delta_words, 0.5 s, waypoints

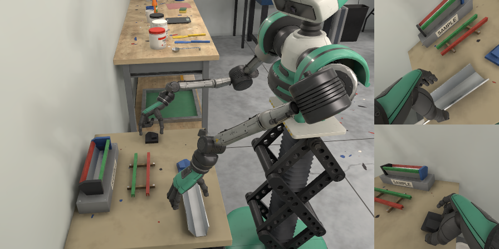R -167 777 1136, 5 79 -62, -100 0 -9, 49, tips 15 3 124, 15 91 126, 6 44 74, -10 40 66, -22 39 60. L 1 745 722, 22 97 3, 97 -22 8, 81, tips 15 1 125, 21 -95 126, 4 -95 125, -12 -96 122, -28 -98 106. Base. Camera 813, -1 55 84, 100 2 0

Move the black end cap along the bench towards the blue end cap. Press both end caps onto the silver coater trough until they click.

R down 20 near 1 tipaway 0 close 11t500508500i500492500m500500500r500500500l501500500 L right 10 down 37 tipaway 0 close 16t500493500i500508500m500510500r500510500l501512503 B500500500
